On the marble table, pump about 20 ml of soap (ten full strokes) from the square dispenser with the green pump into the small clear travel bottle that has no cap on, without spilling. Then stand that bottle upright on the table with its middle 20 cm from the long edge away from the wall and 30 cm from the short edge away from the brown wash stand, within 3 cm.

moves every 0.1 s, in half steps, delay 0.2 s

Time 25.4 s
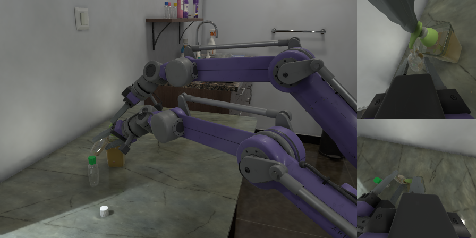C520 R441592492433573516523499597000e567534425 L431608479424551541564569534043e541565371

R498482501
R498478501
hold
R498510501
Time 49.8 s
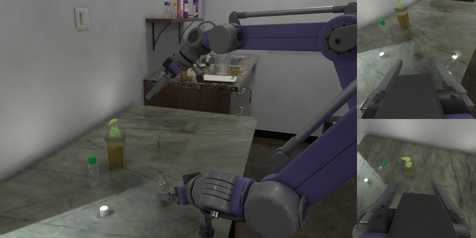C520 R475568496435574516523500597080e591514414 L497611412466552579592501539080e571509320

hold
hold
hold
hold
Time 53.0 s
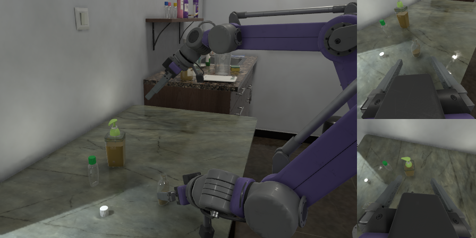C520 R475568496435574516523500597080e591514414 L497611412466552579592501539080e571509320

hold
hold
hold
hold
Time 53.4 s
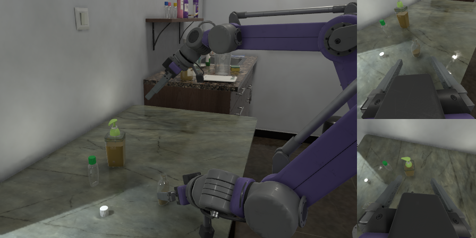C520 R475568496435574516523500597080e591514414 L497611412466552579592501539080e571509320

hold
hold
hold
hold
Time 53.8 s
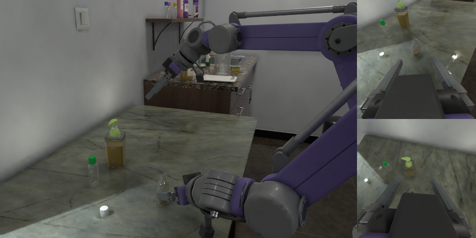C520 R475568496435574516523500597080e591514414 L497611412466552579592501539080e571509320

hold
hold
hold
hold
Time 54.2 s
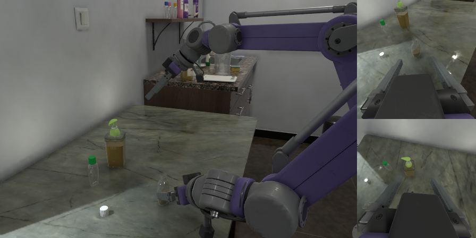C520 R475568496435574516523500597080e591514414 L497611412466552579592501539080e571509320

hold
hold
hold
hold
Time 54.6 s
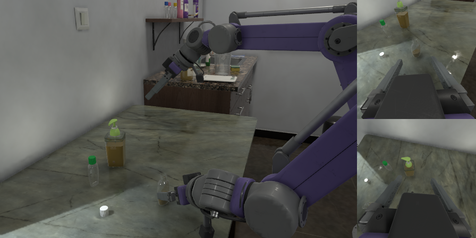C520 R475568496435574516523500597080e591514414 L497611412466552579592501539080e571509320

hold
hold
hold
hold
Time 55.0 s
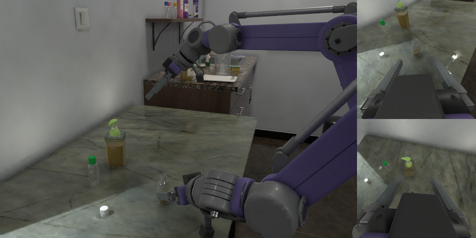C520 R475568496435574516523500597080e591514414 L497611412466552579592501539080e571509320

hold
hold
hold
hold
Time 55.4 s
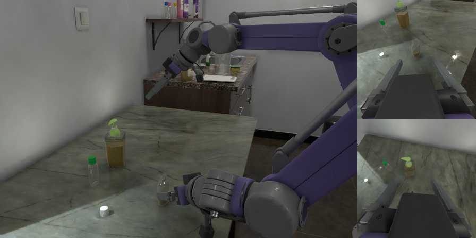C520 R475568496435574516523500597080e591514414 L497611412466552579592501539080e571509320

hold
hold
hold
hold
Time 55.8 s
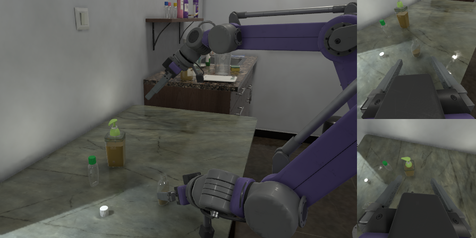C520 R475568496435574516523500597080e591514414 L497611412466552579592501539080e571509320

hold
hold
hold
hold
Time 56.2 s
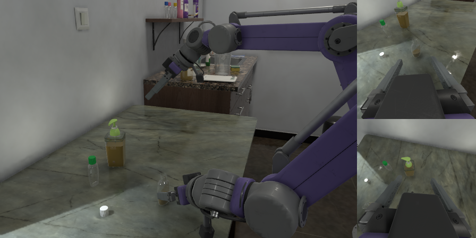C520 R475568496435574516523500597080e591514414 L497611412466552579592501539080e571509320

hold
hold
hold
hold
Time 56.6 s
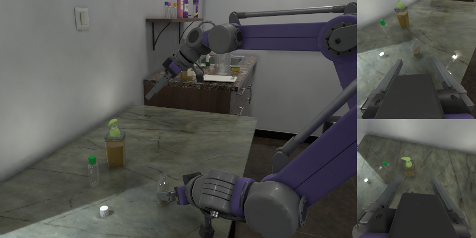C520 R475568496435574516523500597080e591514414 L497611412466552579592501539080e571509320

hold
hold
hold
hold
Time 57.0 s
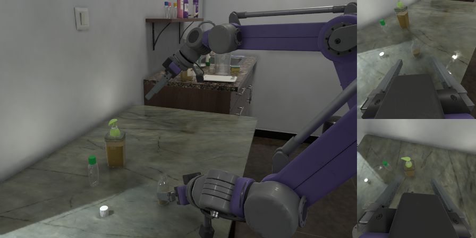C520 R475568496435574516523500597080e591514414 L497611412466552579592501539080e571509320

hold
hold
hold
hold
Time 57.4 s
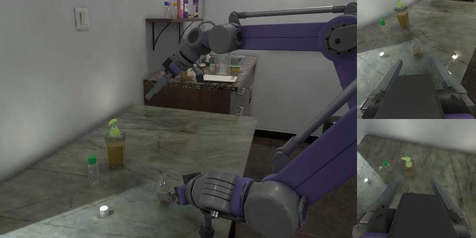C520 R475568496435574516523500597080e591514414 L497611412466552579592501539080e571509320

done
